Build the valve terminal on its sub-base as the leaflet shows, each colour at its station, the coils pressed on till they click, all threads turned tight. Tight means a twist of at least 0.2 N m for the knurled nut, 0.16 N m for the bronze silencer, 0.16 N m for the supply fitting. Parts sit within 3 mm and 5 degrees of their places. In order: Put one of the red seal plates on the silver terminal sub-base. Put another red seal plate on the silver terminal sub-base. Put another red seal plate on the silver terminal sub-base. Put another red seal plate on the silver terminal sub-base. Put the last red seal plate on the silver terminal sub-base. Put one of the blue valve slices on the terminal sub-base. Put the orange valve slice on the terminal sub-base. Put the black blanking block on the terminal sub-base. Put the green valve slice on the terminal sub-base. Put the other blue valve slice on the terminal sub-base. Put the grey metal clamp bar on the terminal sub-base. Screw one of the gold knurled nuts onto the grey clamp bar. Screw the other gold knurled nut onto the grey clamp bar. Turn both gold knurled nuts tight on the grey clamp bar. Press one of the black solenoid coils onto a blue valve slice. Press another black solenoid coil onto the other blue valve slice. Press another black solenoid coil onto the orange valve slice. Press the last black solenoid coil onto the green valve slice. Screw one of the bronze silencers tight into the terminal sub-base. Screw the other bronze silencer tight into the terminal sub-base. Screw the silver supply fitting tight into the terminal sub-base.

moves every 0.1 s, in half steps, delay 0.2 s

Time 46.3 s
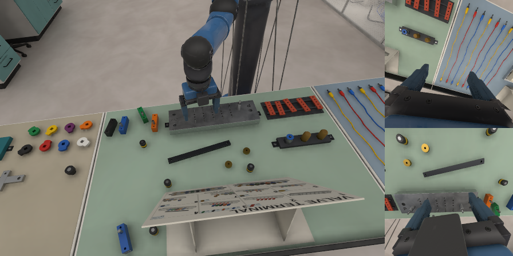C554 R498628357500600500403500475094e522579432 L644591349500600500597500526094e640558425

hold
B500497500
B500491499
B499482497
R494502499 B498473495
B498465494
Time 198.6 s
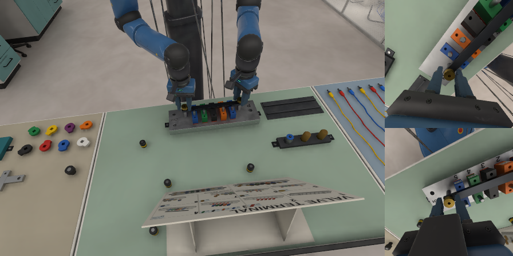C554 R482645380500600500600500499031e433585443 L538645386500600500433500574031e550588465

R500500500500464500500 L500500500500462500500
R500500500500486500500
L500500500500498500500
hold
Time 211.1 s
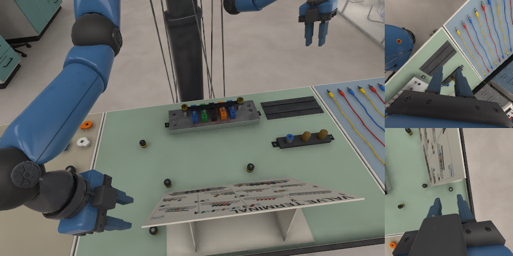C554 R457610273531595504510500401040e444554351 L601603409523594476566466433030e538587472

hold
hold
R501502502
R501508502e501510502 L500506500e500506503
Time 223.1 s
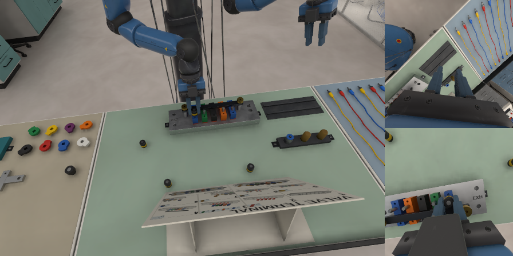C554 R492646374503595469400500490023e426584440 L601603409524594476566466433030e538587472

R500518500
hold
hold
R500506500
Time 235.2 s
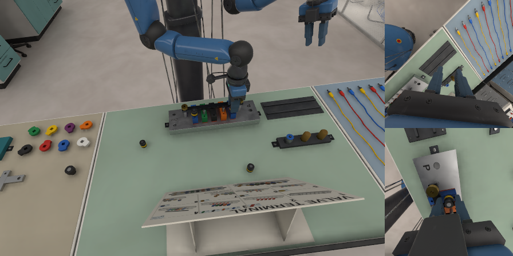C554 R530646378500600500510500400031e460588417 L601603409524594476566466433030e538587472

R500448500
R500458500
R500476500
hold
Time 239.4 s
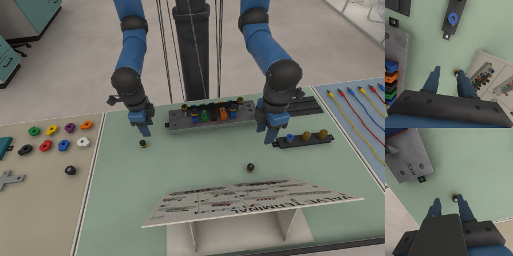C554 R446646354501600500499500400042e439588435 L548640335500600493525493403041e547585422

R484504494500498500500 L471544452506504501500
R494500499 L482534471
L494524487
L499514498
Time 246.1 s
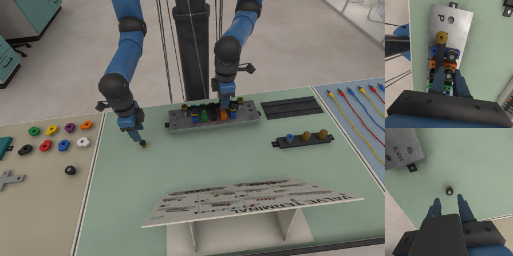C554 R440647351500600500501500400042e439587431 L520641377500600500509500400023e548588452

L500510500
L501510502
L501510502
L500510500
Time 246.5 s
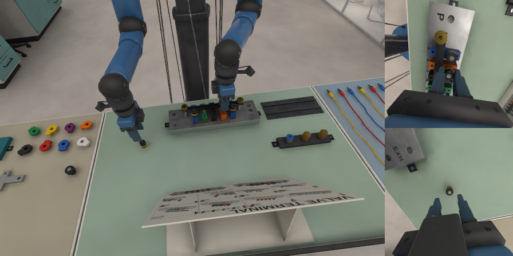C554 R440647351500600500501500400042e439587431 L520643377500600500509500400023e548588452

L500510500
L500510500
L498512501
L500516500
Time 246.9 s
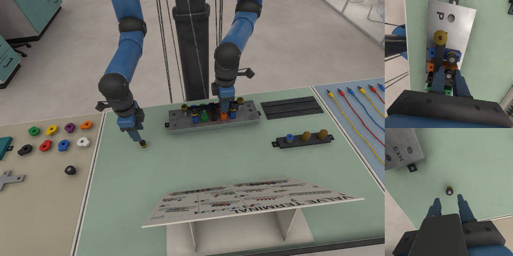C554 R440647351500600500501500400042e439587431 L520645377500600500510500400023e548588452

hold
L501514502
hold
hold
L501504502
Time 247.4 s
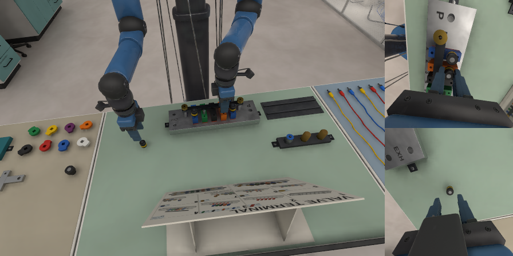C554 R440647352500600500501500400042e439587431 L520646377500600500510500400023e548588452

L501496502
L501494502
hold
hold
L500496500
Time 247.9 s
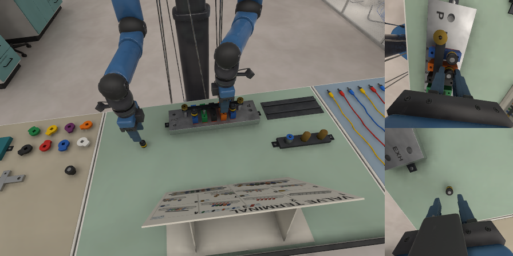C554 R440647351500600500501500400042e438588431 L520646377500600500510500400023e549588452

L500498500500500500510
L500498500500500500508
hold
hold
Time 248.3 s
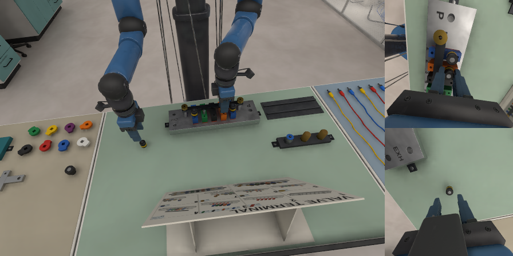C554 R440647351500600500501500400042e438588431 L520646377500600500510500400023e549588452

hold
hold
R500502500 L501498502
R500514500 L501478502
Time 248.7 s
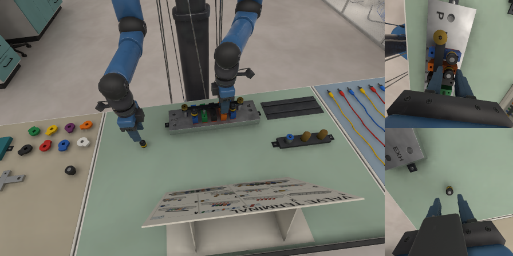C554 R440647351500600500501500400042e439587431 L520645377500600500510500400031e549588452

R499526498 L504460499500500500511
R499530498 L526466489
R500526500 L556484478
R500520500 L586500466500496500500
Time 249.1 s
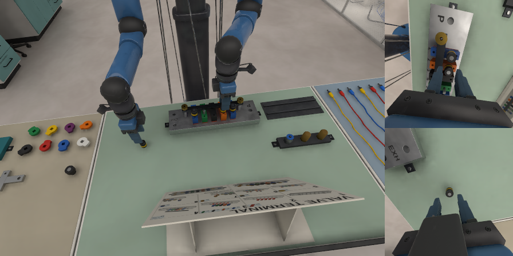C554 R439651351500600500501500400042e439587431 L521640377500600500509500400031e549588452

R500514500 L608510459500494500500
L618514456
R501502502 L620514455499496498500
L620514455499494498500
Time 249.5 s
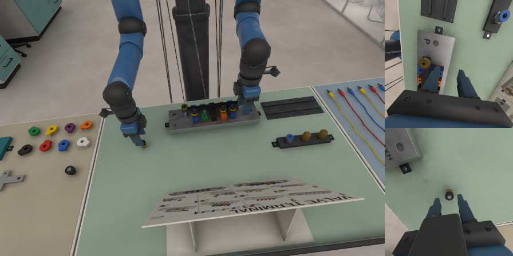C554 R439655351500600500501500400042e438587430 L541640369499600500512500401042e547588449

R500500500 L620514455500494497500
L620514455500494497500
L617514455499494498500
L612512458499494498500
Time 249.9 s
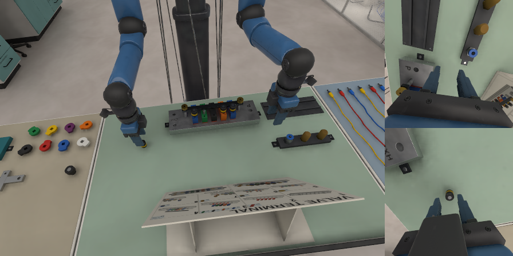C554 R439655351500600500501500400042e439587431 L567643359499600500516500401042e548588438

L603512462
L575508472500498497500
L548504481
L521502492499498498500
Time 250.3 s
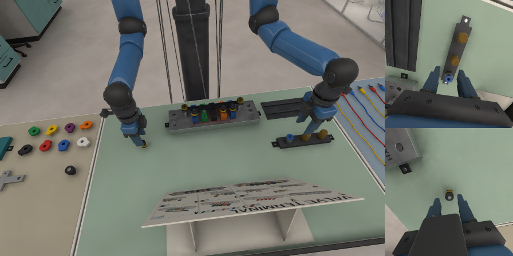C554 R439655351500600500501500400042e438587431 L591646350499600500519500402042e556585424

hold
L498500501
hold
hold
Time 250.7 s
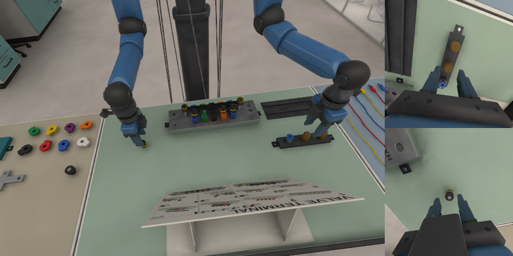C554 R439655351500600500501500400042e439587431 L595647348500600500520500402042e559584420

R502508499
R499518498
R499526498
R500530500 L500498500
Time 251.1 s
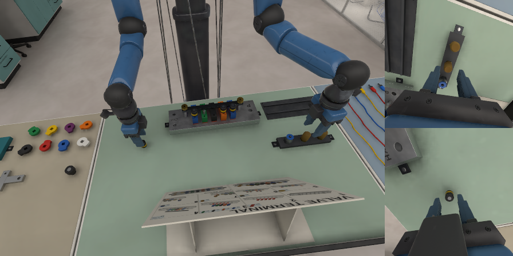C554 R440656351500600500501500400042e439587430 L595647348500600500520500402042e559584420

R501524502
R500516500
hold
R500502500 L500500500
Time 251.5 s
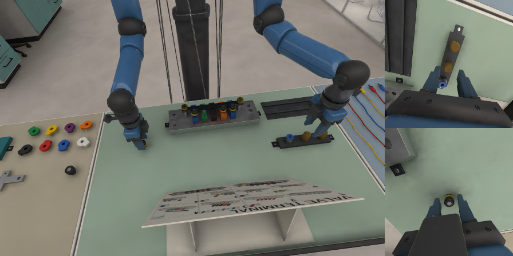C554 R439662351500600500501500400042e439587429 L595647348500600500520500402042e559584420

R500500500500500500471
hold
hold
hold
hold
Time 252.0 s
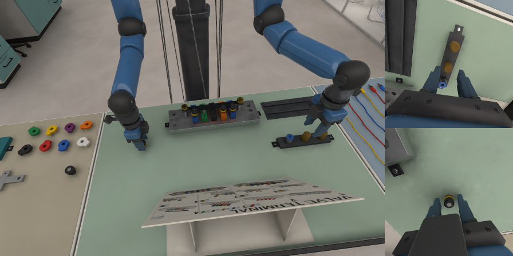C554 R439663351500600500501500400041e439587429 L595647348500600500520500402042e559584420

hold
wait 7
R508480504
R520460511500498500500
R549448522
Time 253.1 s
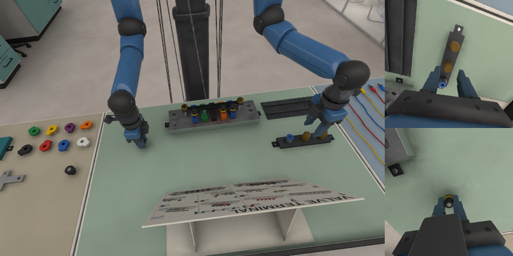C554 R439663351500600500501500400023e439587429 L595647348500600500520500402042e559584420

R579444533500496500500
R599448540
R607454545500496500500
R607456545502494499500
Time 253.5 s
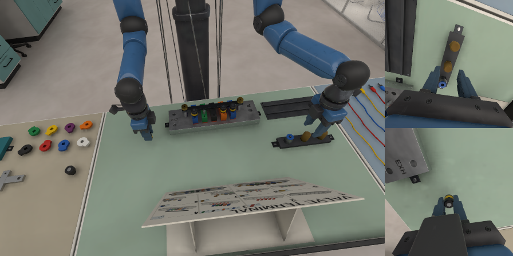C554 R450652355500600500503500400023e440588434 L595647348500600500520500402042e559584420

R609458543502494499500
R609458543502496499500
R609458543502496499500
R605464541502496499500
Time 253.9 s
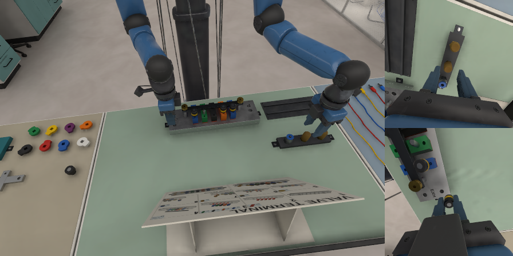C554 R473642365499600499507500400023e441588438 L595647348500600500520500402042e559584420

R595474538502496499500
R568496528
R540516516500498497500
R519520506
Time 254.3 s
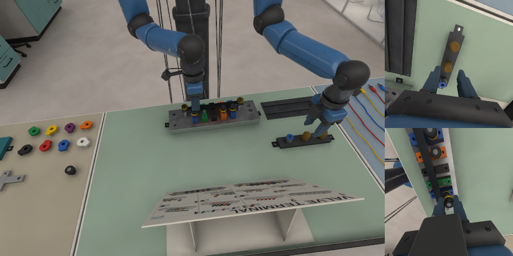C554 R496635373499600500510500400023e446588435 L595647348500600500520500402042e559584420

R504516502
R500508500500500500500
R500502500
hold
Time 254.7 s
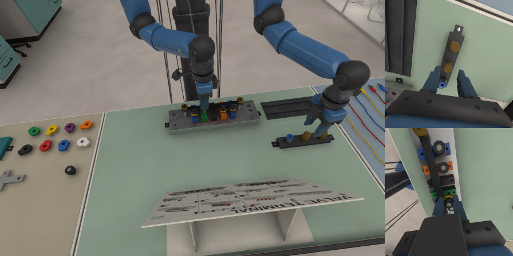C554 R501638376500600500511500401023e448587434 L595647348500600500520500402042e559584420

hold
R500502500
R499504498
R499508498
